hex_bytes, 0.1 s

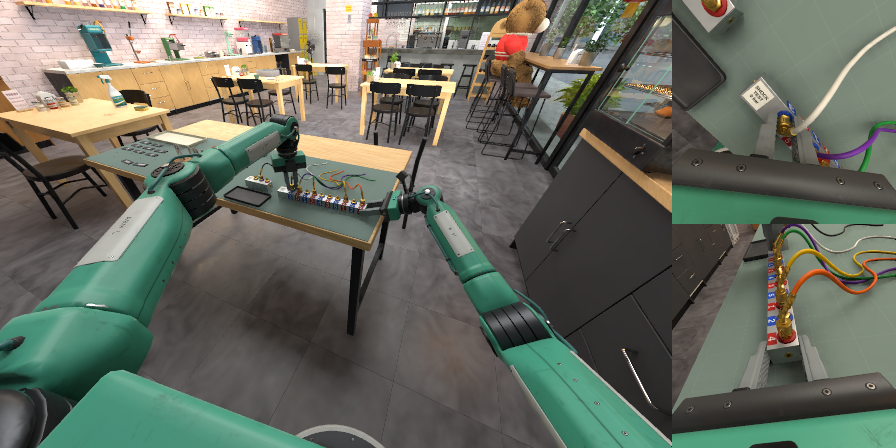R 99 452 623, -87 38 33, 35 0 94, 35. L -162 424 727, 0 100 -1, 93 0 36, 17. Camera 472, 0 64 77, 100 0 0

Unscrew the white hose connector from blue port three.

800800800800800800C728027F87FD7FE7FF7E2D66
